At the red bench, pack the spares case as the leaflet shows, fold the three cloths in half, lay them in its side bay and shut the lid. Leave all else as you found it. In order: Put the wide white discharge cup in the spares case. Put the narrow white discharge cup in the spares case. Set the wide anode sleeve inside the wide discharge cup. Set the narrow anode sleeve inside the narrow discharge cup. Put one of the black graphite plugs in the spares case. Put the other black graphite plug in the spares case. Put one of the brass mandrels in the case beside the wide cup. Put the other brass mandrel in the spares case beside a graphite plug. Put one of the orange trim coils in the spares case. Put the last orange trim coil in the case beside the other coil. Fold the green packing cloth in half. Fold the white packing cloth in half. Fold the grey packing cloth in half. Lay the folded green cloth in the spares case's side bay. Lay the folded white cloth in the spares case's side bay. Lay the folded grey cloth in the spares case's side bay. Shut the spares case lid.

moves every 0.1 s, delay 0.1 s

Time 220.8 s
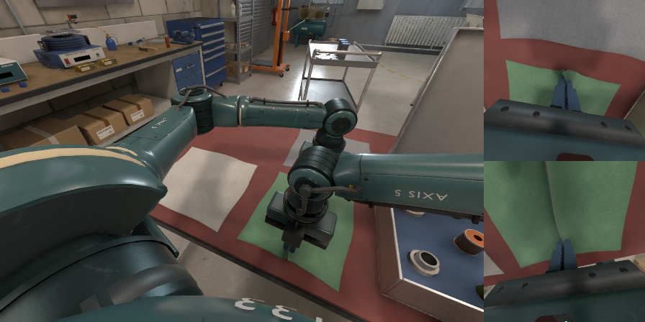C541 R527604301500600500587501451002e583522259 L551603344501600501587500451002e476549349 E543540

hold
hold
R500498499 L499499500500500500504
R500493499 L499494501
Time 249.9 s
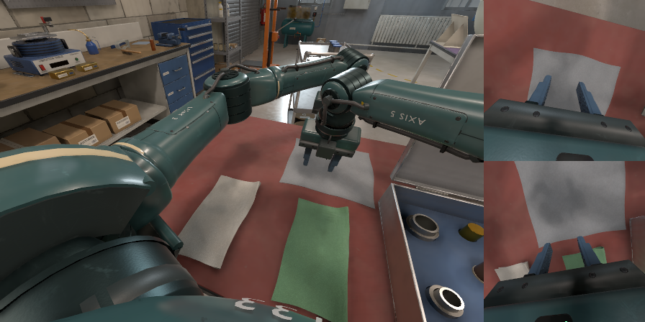C541 R550586345510597523592500461050e575525263 L569585387510597524592500460050e495539343 E543540

B509486498
B506491499
hold
hold
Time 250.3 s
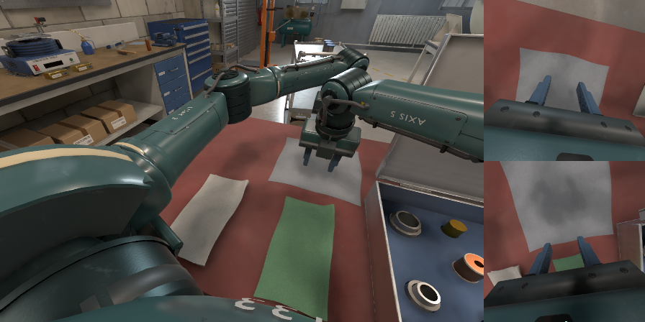C541 R550586345510597524592500461050e575525264 L569584387510597524592500460050e495539343 E543540

hold
hold
hold
R502507502 L502507503
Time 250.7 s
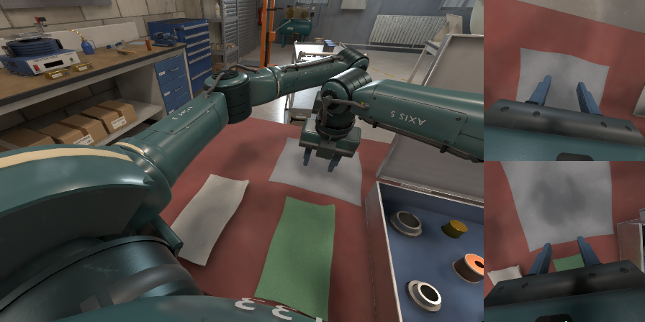C541 R550586345510597523592500461050e575525263 L569584387510597524592500460050e496539343 E543540

R504514504 L504514505
R507521506 L506521507
R507525507500499500500 L506524508500499500500
R506528505 L505528507
